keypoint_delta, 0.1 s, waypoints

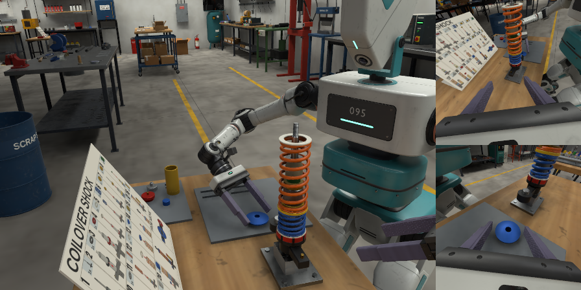R 96 602 916, 56 57 -60, -74 0 -68, 89. L 278 410 522, -55 57 61, 74 0 67, 88. Base. Camera 1357, -2 37 93, 100 4 0

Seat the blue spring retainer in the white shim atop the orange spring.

R500502501480497480519496517 L499500500502499500501499501 B500500500
